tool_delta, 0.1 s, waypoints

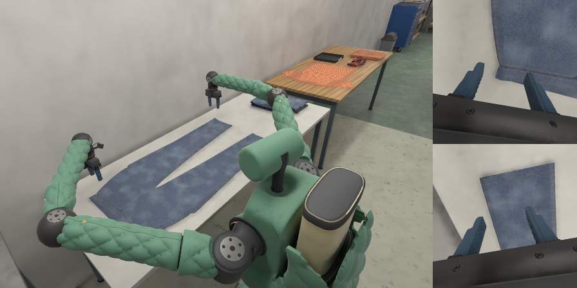R -54 804 1695, 0 100 0, 77 0 -64, 63. L -659 842 1005, 0 100 0, 80 -1 -61, 63. Base. Camera 955, -3 56 83, 100 5 0

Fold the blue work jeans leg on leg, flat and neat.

R502482538500501492500 L500498528500500498500
